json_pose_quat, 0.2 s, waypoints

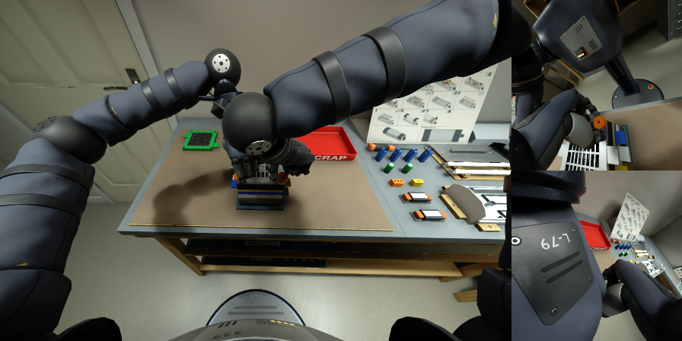R 396 -63 154, 1 0 -100, 67 -74 1, 11, tips 15 29 125, 15 66 126, 6 43 74, -10 41 66, -21 39 60. L 398 40 153, -1 -1 -100, 93 37 -1, 13, tips 15 -27 124, 15 -66 125, 6 -44 74, -10 -40 66, -22 -39 60. Base. Head 0 48. Camera 130 0 466, 67 0 -74, 0 -100 0
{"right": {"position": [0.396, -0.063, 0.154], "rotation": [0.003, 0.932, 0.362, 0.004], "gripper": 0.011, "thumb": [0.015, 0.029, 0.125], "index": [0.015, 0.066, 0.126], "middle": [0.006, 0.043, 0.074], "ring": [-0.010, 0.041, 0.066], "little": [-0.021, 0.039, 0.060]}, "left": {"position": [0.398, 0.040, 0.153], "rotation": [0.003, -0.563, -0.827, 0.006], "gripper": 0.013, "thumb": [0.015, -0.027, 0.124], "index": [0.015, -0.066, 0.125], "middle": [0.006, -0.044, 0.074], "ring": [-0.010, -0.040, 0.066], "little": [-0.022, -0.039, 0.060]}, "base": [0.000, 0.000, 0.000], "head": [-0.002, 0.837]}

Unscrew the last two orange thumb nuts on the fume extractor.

{"right": {"position": [0.394, -0.063, 0.154], "rotation": [0.001, 0.938, 0.347, -0.001], "gripper": 0.000, "thumb": [0.016, 0.037, 0.122], "index": [0.017, 0.058, 0.123], "middle": [0.006, 0.043, 0.071], "ring": [-0.010, 0.041, 0.063], "little": [-0.021, 0.039, 0.058]}, "left": {"position": [0.398, 0.039, 0.154], "rotation": [0.001, -0.571, -0.821, -0.001], "gripper": 0.012, "thumb": [0.015, -0.025, 0.124], "index": [0.015, -0.064, 0.125], "middle": [0.006, -0.043, 0.074], "little": [-0.021, -0.039, 0.060]}, "head": [-0.003, 0.837]}
